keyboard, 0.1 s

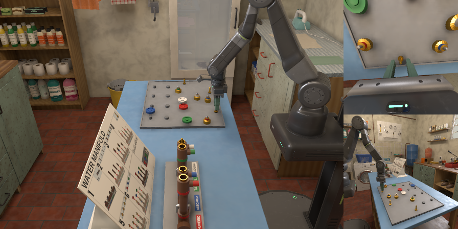R 202 746 1289, 0 100 0, 1 0 100, 30. Base. Camera 791, -1 52 85, 100 3 0

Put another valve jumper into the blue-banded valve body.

> x30
